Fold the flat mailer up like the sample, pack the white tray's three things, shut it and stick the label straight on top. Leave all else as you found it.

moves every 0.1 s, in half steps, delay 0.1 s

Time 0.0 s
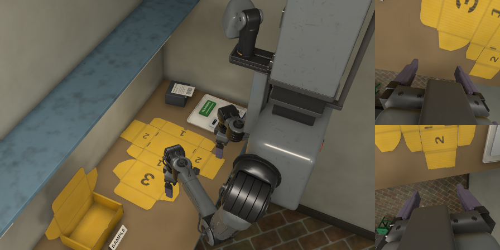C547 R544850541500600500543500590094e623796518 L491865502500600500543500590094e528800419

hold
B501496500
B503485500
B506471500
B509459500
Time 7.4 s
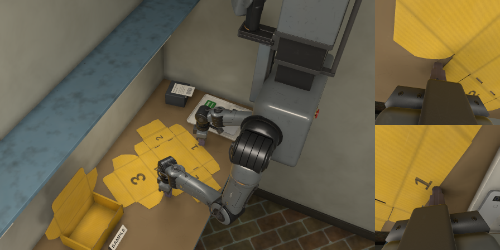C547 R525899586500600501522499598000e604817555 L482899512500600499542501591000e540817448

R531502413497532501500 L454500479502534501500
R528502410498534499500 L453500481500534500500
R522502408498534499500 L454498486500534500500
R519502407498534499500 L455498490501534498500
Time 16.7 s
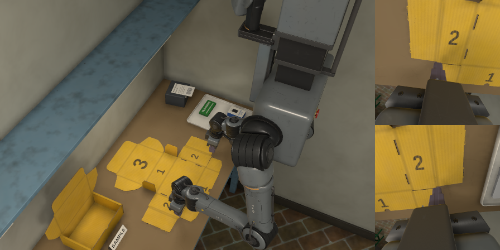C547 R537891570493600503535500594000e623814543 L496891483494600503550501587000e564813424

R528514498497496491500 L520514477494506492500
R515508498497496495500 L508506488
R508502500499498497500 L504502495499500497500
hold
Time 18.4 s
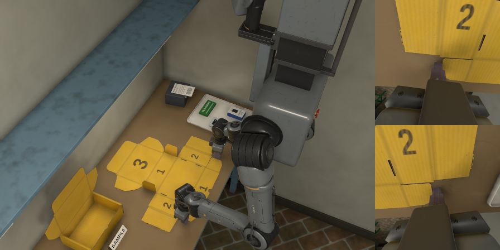C547 R543899567500600501532500595000e624813542 L502899480499600500553501585000e565813423

R497490491509500532500 L503488503518500529500
R497486491510500535500 L506484508522500530500
R497482491511506533500 L507482513520494529500
R495480490509514530500 L507482513517488526500
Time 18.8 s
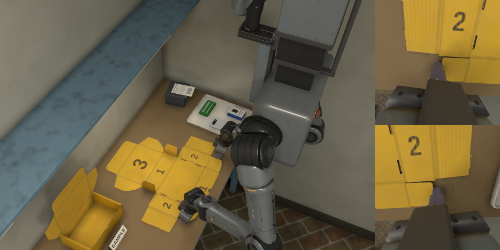C547 R542898566478597508532500595000e632809533 L502897480480597511552501585000e565808409

R494480486506516521500 L508480515512486516500
R495480484501514509500 L510480516506486506500
R493484487499510502500 L508484513504490501500
R495492490498506499500 L505490510503494499500
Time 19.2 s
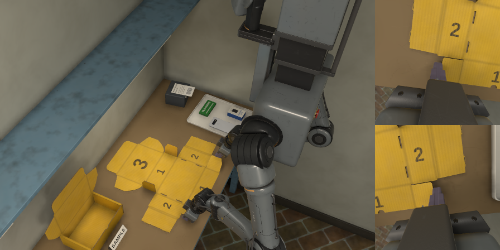C547 R542893565466593517543500590000e637804526 L503893481465593515542501591000e567805405

R494496492
R496498492 L504498508
R496498492499500502500 L504500508500500500500
hold
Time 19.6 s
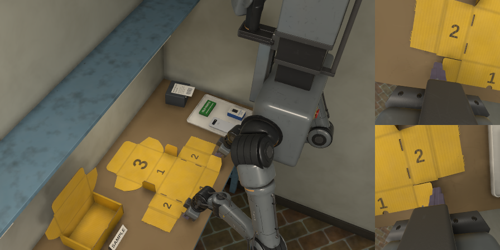C547 R542892564467593517546499589000e636804525 L503892482465593514539501592000e567806405

hold
hold
R490484480e503500503 L510484520503500499500
R482468465e508502513 L518466535
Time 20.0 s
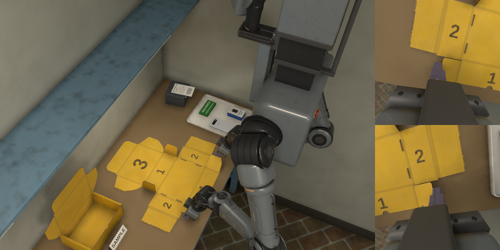C547 R542892564467593518546499589000e636804525 L503892482465593513539502592000e567806405

R475466452e500502506 L523466547
R473476445 L525476554
R471490445 L526490556
R472504443e479510500 L528504559
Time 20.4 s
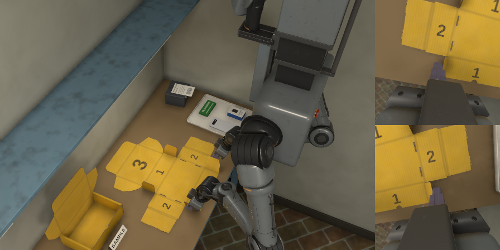C547 R538885555467593517545500589000e636804526 L507885491465593514539501592000e565808409

R474520444e479516514 L526518556
R478530451e474512504 L525528554
R482538459e474508496 L518538541
R487542469e479510508 L514542528
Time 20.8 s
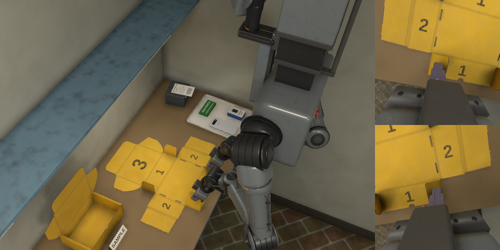C547 R532889544467593518546500589000e631807526 L513888503465593514539501592000e564812419

R493532483e488510517 L508532515
R497518495498500499540e497508518 L505520506500500500540
R501508498498500499540e498504512 L502510501500500500540
R500504500500500500540 L500502500500500500540
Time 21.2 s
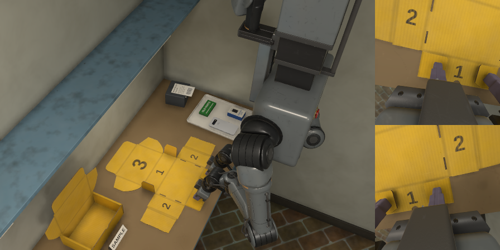C547 R530895539467593517546500589000e628809528 L515895507465593514539501592000e565813425

R500502500500500500540 L500502500500500500540
R497500495500498500537 L503502505503502499534
hold
R494506486497498501500
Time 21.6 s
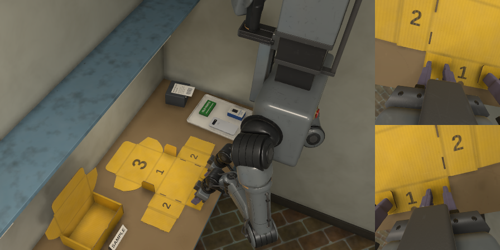C547 R530895541467593518546499589036e628809529 L514895505465593514538501592038e565813424

L506506508500500500500
R499500491499500502500 L506500506499500502500
R499472491503500509500 L505474504505500510500
R502448494509500518506 L502448501509500518506e497494476
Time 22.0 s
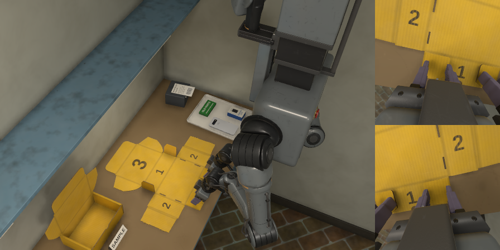C547 R530895540466592518546500589044e628809529 L515895507465592514539501592044e565813424

R503460499506500514500 L503460497504500514500e495496482
L500486500
hold
R498498499
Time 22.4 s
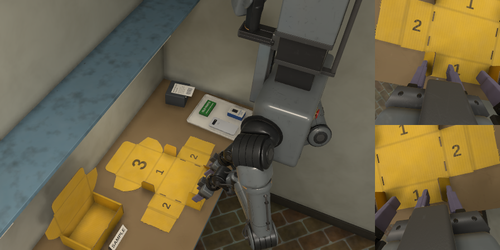C547 R530888539458588521546500589050e634807529 L515887507457588518539501592050e565813421

L501500498
R501502503501500503500 L499502497501500503500
R503510516506500514500 L491508489509502511500
R507516525509498526470 L484514478516502522470
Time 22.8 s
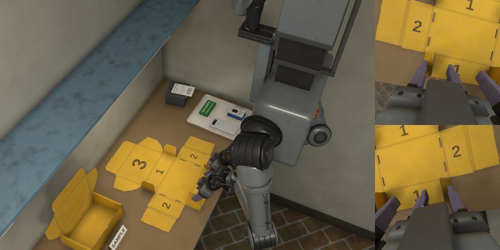C547 R530888540456587522546501589050e635806530 L515888507455587519539500592050e565812419

R510518528509498532500 L483518474519502527500
R509516530509498532500 L482518476521502527500
R509514532509498532500 L481516473520502529500
R508514528509498532500 L483514474517502526500
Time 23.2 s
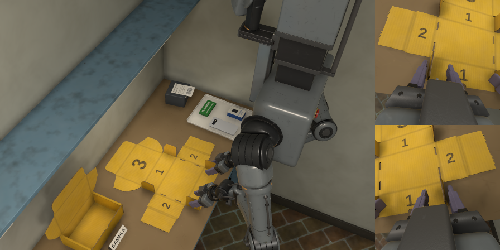C547 R532891546439575526544504590046e641805536 L511891502441575530540496591043e565810412

R507510517504498520500 L492508485512502516500
L497502495
hold
R498500499501500498480 L498500499498500499480
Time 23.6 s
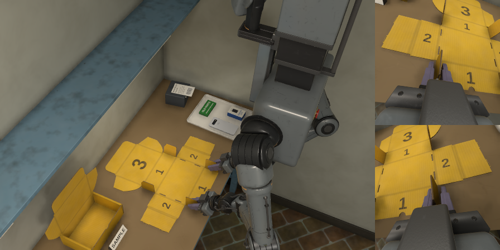C547 R533893550428564528542508590020e644805541 L509893498432564537542493590020e564809410

R500500500
hold
hold
hold
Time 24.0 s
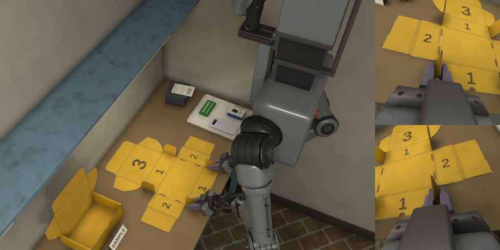C547 R533893550429564528542507590007e643805541 L509893498432564536542494590008e564809410

hold
hold
Le478502497
Le458504495
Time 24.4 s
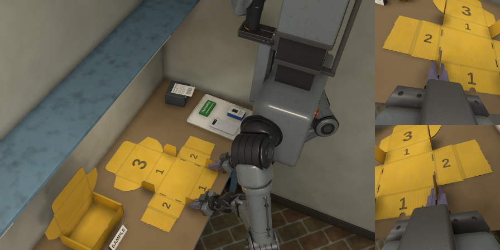C547 R533893550429564528542507590006e643805541 L509893498432564536542494591007e564809410

Le453504496
Le454504498
Re498504508 Le460504500
Re496508532
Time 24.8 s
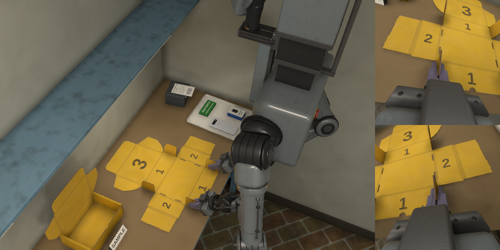C547 R533893550429564528542507590006e643805541 L509893498432564536542494591006e555810409

Re491514556
Re486514565
Re482514565
Re476512564
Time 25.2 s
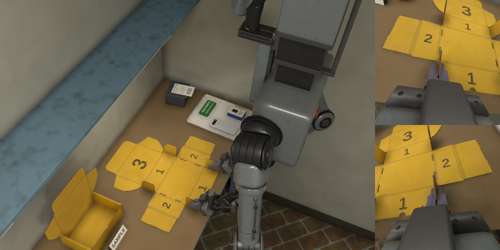C547 R533893549429564528542507590006e642807551 L509893498432564536542494590006e552810409

Re473510561
Re469510557
Re466510554
Re463508551
